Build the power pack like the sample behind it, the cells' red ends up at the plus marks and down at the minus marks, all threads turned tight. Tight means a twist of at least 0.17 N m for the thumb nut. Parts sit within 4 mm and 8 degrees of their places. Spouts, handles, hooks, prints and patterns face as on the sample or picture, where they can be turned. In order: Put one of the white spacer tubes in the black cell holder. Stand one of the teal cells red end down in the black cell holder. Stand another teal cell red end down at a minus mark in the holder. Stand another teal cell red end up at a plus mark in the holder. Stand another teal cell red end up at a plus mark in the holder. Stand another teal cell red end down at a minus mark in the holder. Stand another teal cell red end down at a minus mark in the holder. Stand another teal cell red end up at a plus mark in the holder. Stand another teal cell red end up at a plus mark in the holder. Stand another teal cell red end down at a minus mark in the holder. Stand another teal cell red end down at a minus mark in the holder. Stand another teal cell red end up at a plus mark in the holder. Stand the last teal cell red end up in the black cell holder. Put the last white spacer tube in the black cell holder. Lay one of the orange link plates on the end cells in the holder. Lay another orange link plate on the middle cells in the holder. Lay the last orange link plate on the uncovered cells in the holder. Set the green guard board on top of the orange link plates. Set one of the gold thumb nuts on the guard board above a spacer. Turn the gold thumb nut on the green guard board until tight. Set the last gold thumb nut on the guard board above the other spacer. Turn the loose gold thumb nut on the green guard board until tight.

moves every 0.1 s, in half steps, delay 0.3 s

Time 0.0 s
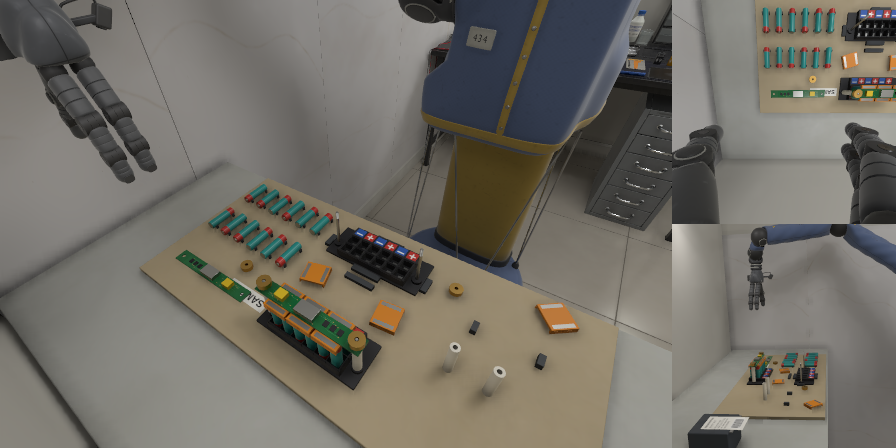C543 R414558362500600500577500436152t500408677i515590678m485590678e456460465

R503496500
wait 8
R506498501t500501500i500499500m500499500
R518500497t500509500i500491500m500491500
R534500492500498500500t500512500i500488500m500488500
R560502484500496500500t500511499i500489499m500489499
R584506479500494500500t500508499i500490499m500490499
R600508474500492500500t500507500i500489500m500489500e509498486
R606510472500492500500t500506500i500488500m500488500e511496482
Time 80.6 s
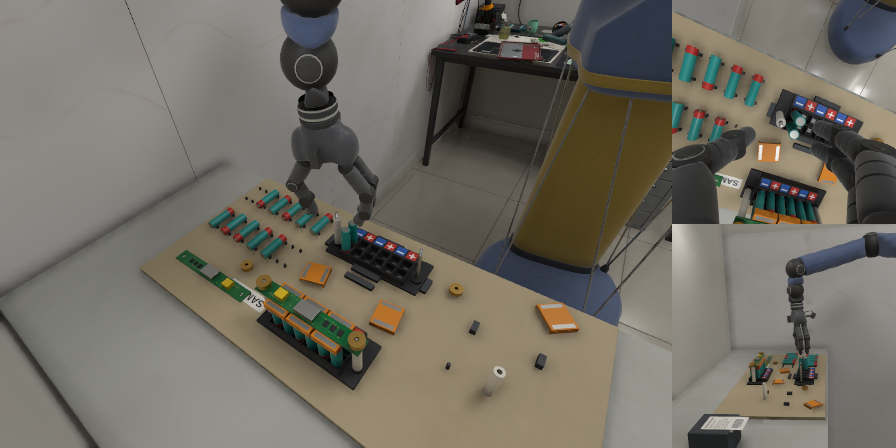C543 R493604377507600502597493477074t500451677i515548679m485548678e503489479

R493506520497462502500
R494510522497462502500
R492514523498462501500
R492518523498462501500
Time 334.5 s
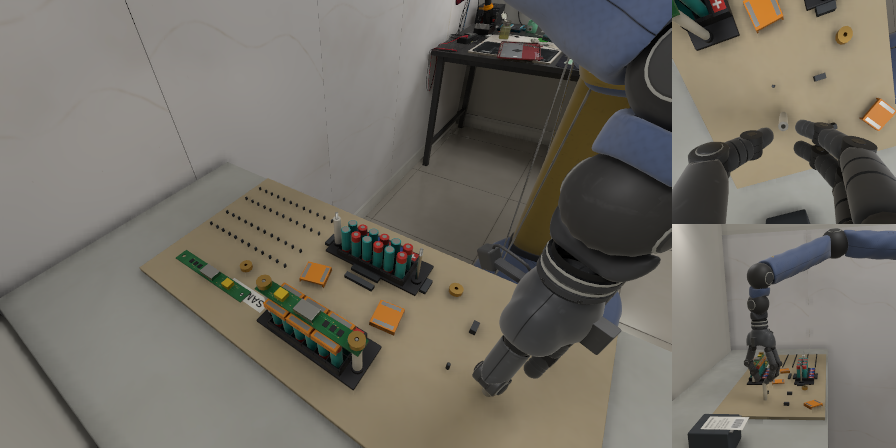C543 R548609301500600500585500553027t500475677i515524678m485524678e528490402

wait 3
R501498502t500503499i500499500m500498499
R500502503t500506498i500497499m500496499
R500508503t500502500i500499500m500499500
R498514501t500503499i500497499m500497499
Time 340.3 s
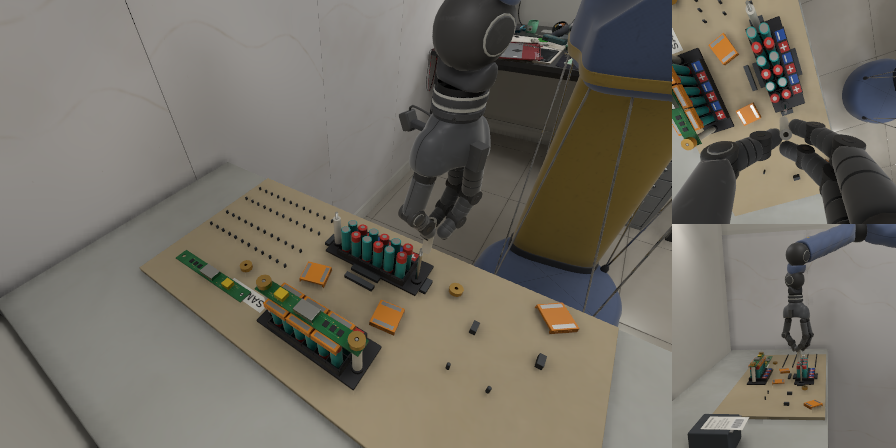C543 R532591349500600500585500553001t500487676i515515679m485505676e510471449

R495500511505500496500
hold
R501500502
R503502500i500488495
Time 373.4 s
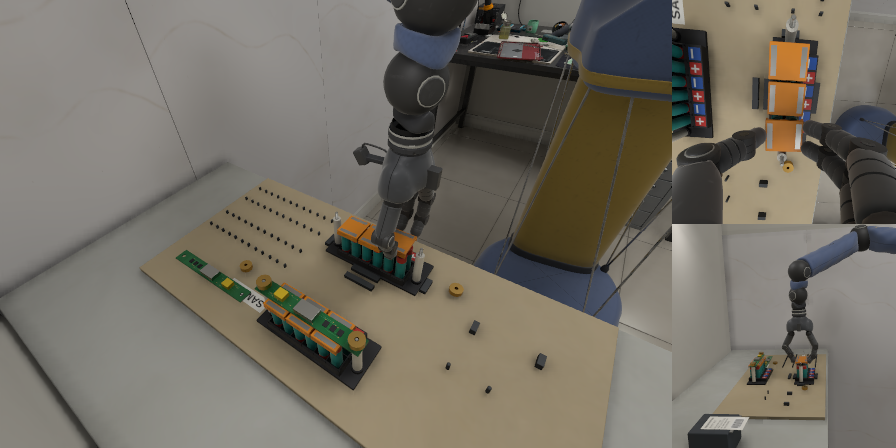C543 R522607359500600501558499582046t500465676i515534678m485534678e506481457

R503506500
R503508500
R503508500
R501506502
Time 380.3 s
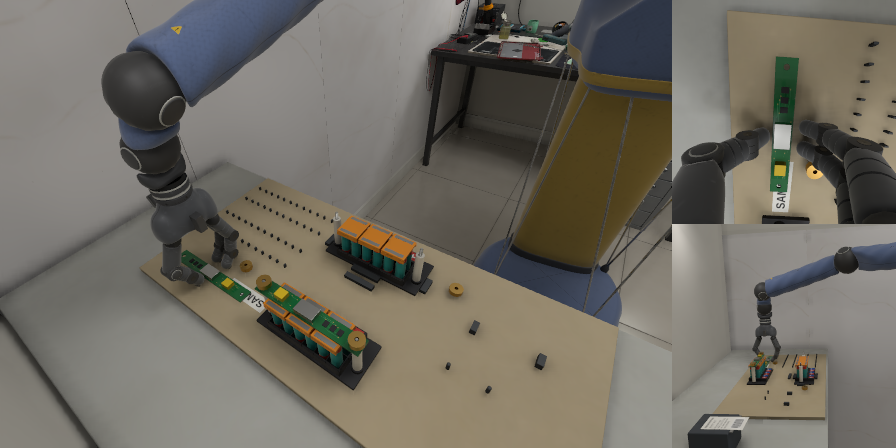C543 R430627363500600500558499581035t500470676i515529678m485528678e511506432

Rt500501501i500499501m500498501
Rt500508501i500491501m500490501
Rt500500501i500499500m500501500
Rt500503499i500497499m500499499
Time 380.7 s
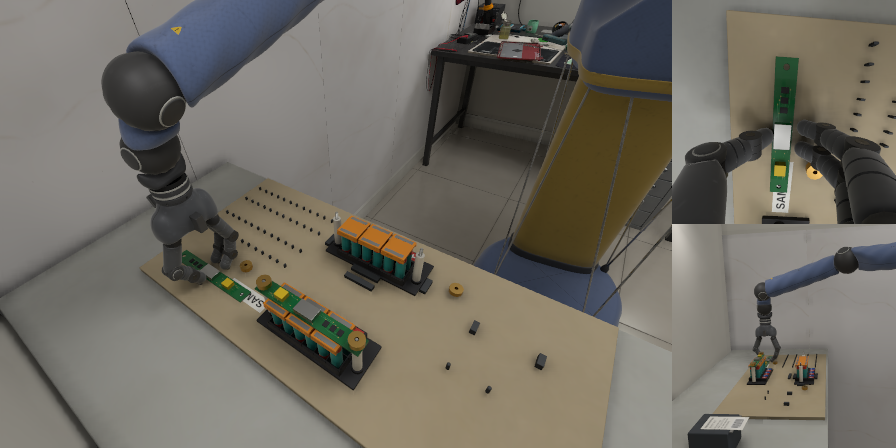C543 R430627363501600500558499581028t500475675i515526677m485525677e511506432

Rt500504497i500498498m500499498
Rt500508498i500493499m500493499
Ri500494499
hold
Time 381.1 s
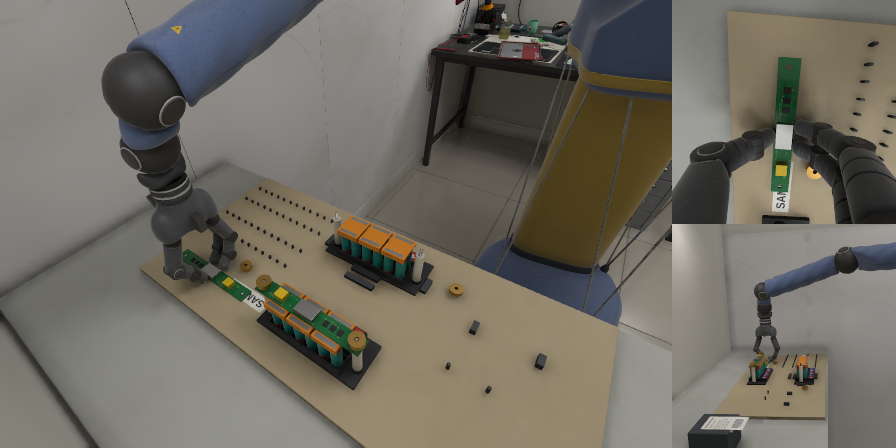C543 R430627363500600500558499581022t500478676i515522677m485522677e511506432

hold
Rt500506498i500495499
hold
R506492501
R507484502500502500500
R512470503500510500500
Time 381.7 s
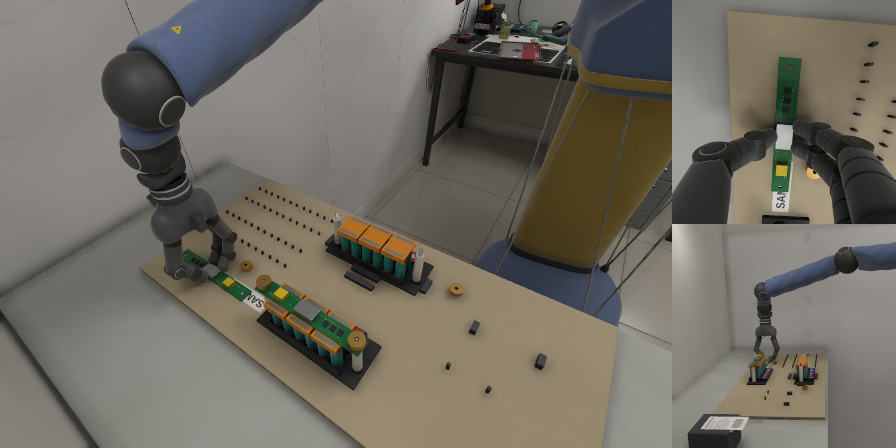C543 R430627363501600500558499581018t500480676i515520678m485520678e511506432

R522462504500518500500
R532458504500528500500
R539458506500534500500
R541458505500536500500
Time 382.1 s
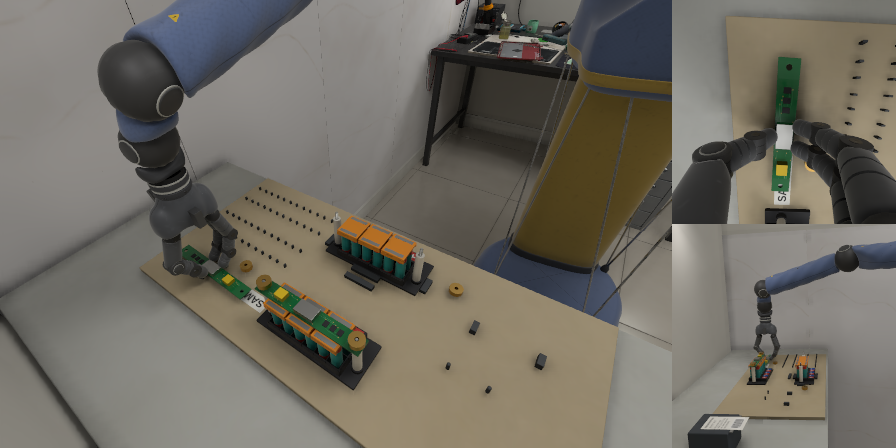C543 R432623363500600500562500578018t500480676i515520678m485520678e511504434

R541458505502538499500
R540458503502540499500
R542460504502538499500
R541460505500538497500e497484517
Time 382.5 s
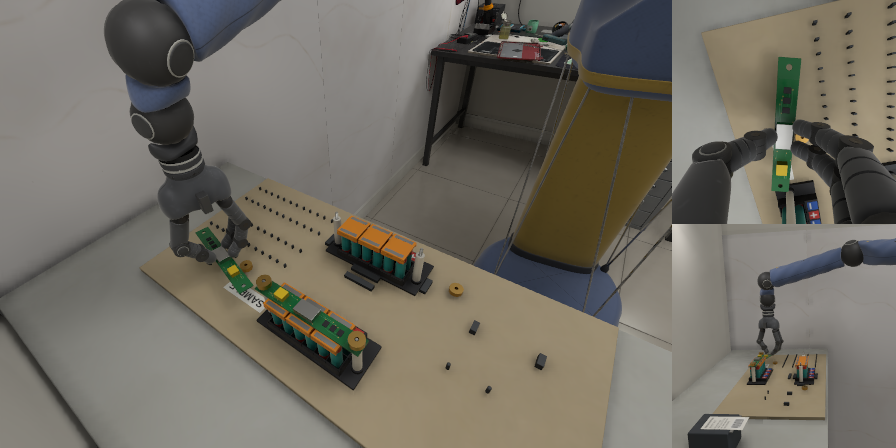C543 R439614364500600500580500560018t500480676i515520678m485520678e507498444

R540460503499538498500e499472513
R542464504500538500500
R541470505502538499500
R541480505500540497500e499492506
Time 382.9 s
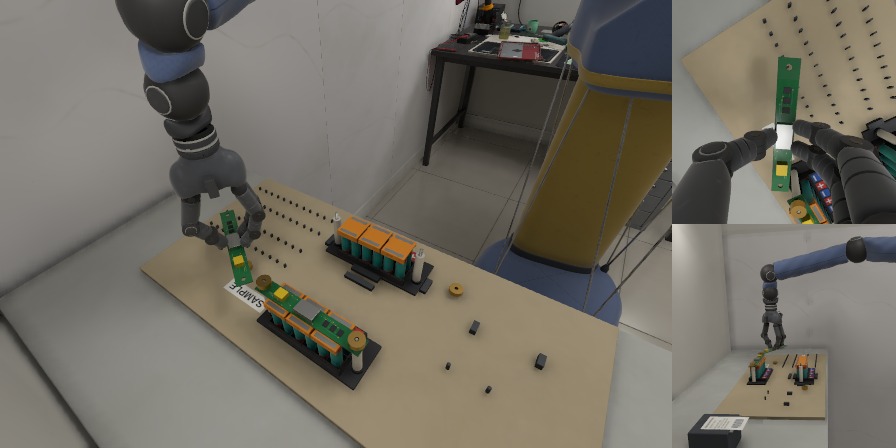C543 R448605364500600500595500530018t500480676i515520678m485520678e505492454

R540488503502538499500e501484509
R541492505500538500500e499496508
R542492504500538500500
R541494505502538499500
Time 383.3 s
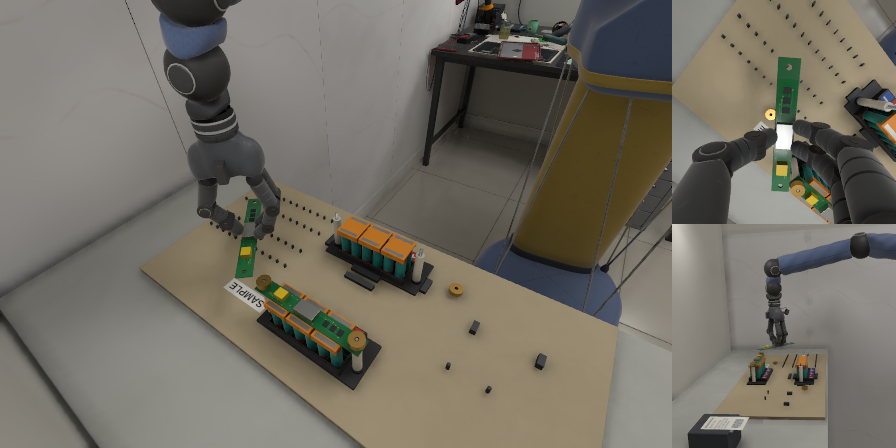C543 R456602365500600500600500505018t500480676i515520678m485520678e505490458

R541494505500538497500m500494498e499500506
R540496503499538498500e501486504
R540494503500538500500
R542492504500540500500
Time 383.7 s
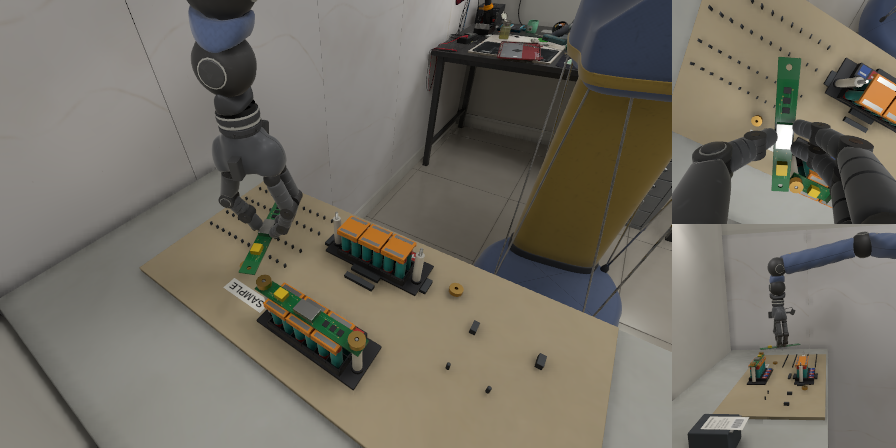C543 R465601366500600500596500472017t500480676i515520678m485520678e504488463

R542494504500540500500
R541496505502538499500e499504506
R540496503500538497500e502490499
R540494503499538498500e501488502
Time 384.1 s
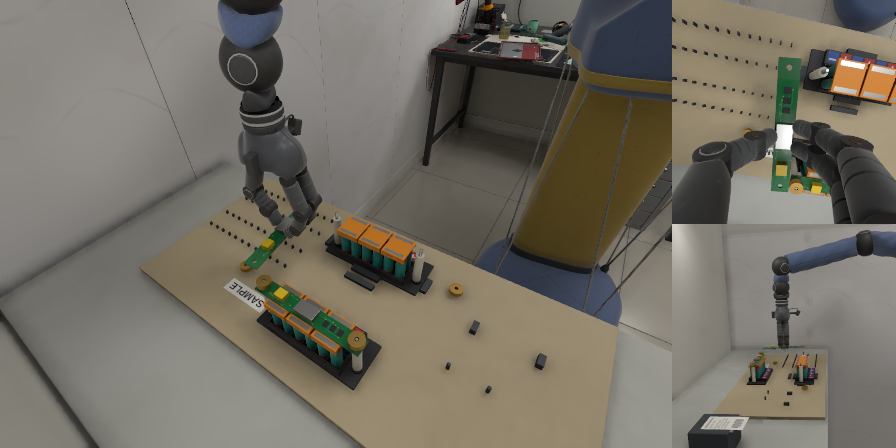C543 R472600366500600500586500448017t500480676i515520678m485520678e504487466

R541494505500538500500
R541494505500538500500
R540496503500538500500
R541496502500538500500
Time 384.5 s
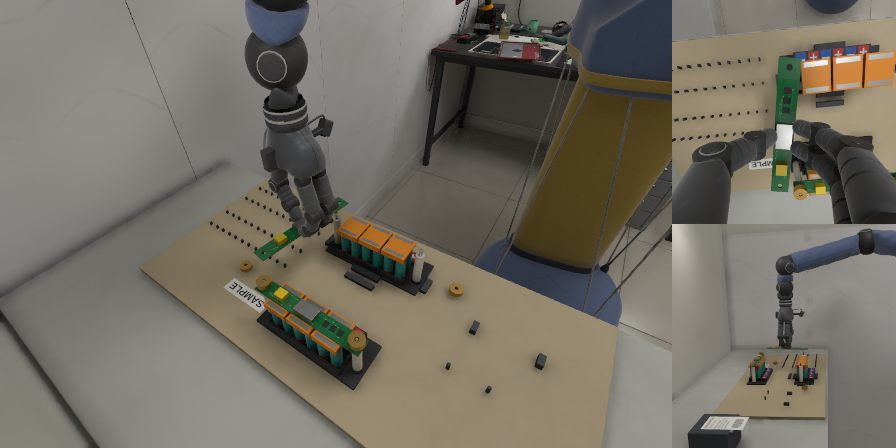C543 R481600367500600500567500426017t500480676i515520678m485520678e504485468

R542496504500538497500
R541496502499538498500e500500500
R540496503500538500500e503480498
R541494505500538500500e503482498
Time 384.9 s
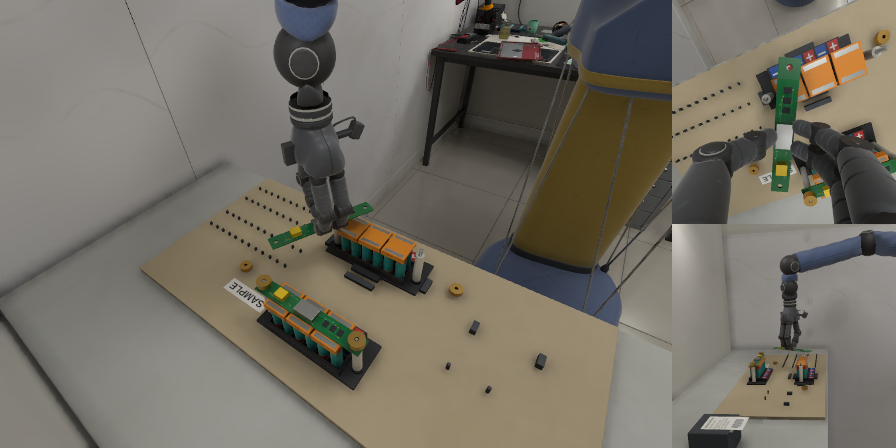C543 R490600367500600500540500408017t500480676i515520678m485520678e503487471

R541494505502540499500
R541496505502540499500
R540498503499538498500
R540496503499538498500
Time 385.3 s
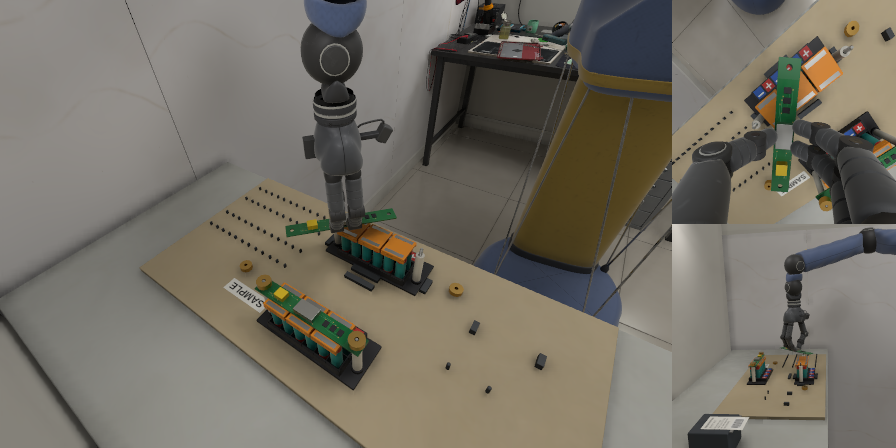C543 R498600368500600500511500401017t500480676i515520678m485520678e504484471

R541496505500538500500
R542496504500538500500
R541496502500538500500e499504498
R540496503502538499500e501492494
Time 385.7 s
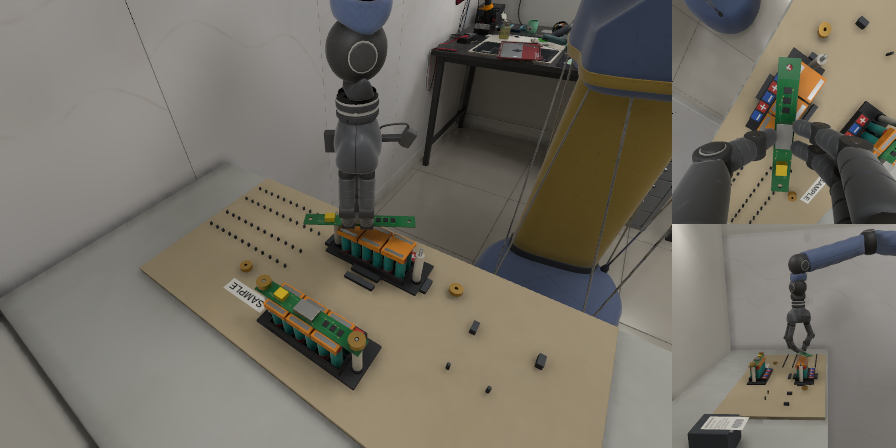C543 R505600368500600499486499401017t500480676i515520678m485520678e504485473

R538496505502536499500e504476492
R524496502500522500500e504482495
R510494500
hold
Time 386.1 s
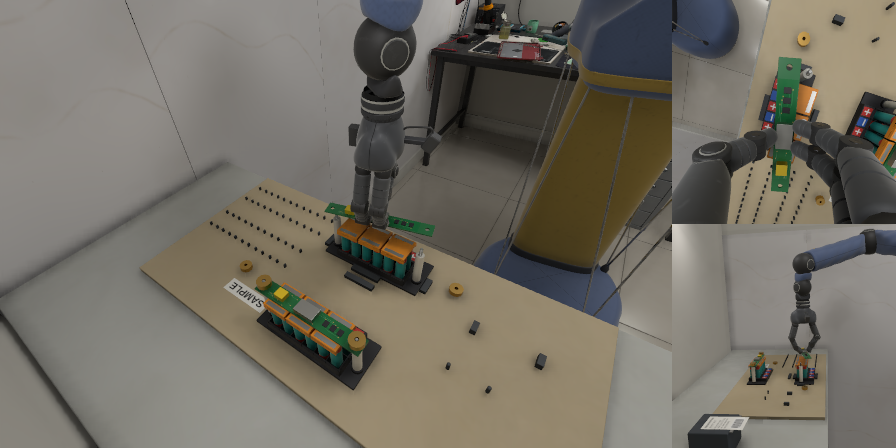C543 R514600369500600500458500409017t500480676i515520678m485520678e504485472

hold
hold
hold
R502496499
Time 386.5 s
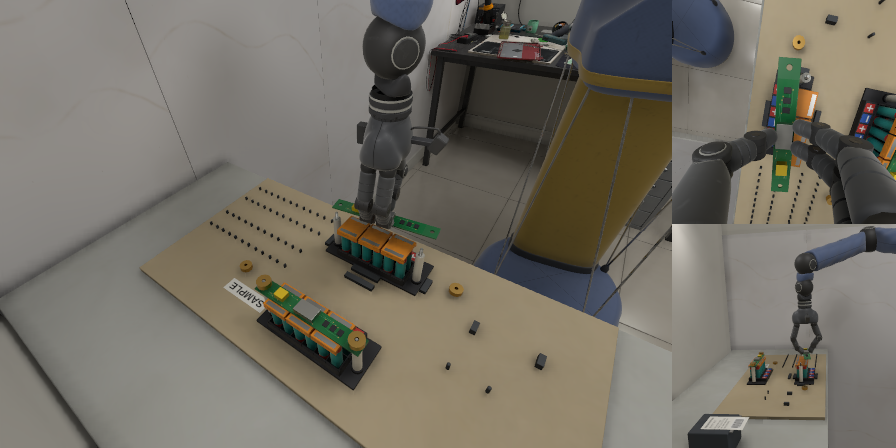C543 R516600369500600499452499412017t500480676i515520678m485520678e504482472

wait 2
R503496500
hold
R503496500500502500500
R510498500500508500500
R521502502500516500500
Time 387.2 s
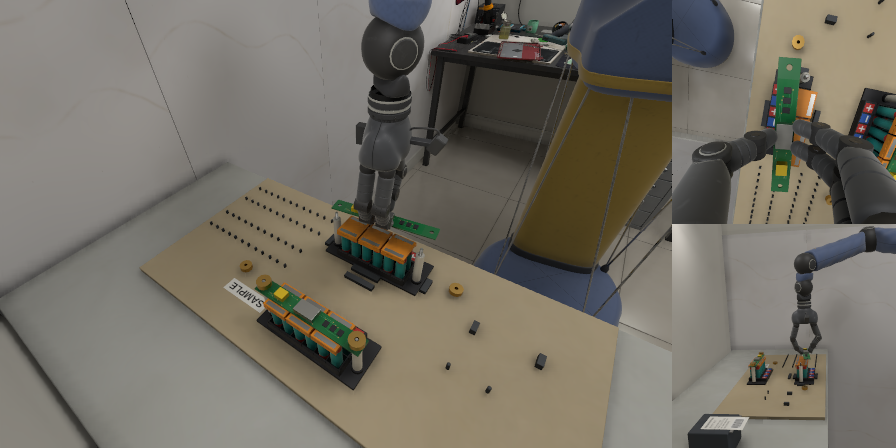C543 R515600369500600499452499412017t500480676i515520678m485520678e504482471

R522504504500518500500
R514506502500514500500
R508504501
hold
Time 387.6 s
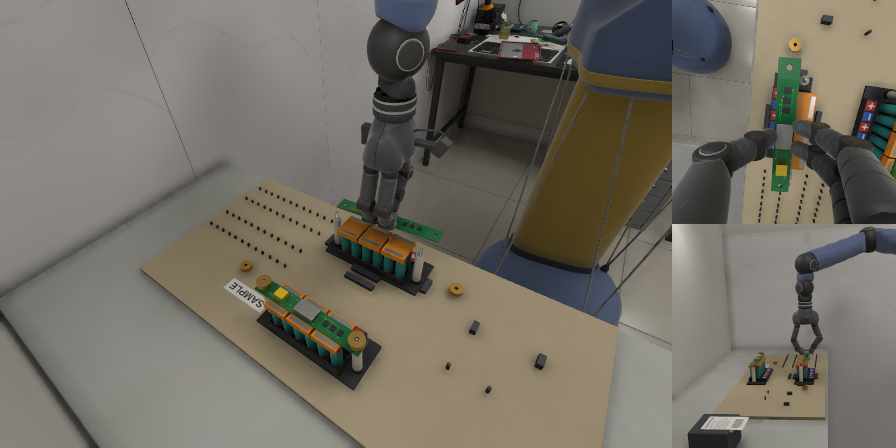C543 R518600369500600499445500416017t500480676i515520678m485520678e504483471

hold
hold
hold
hold
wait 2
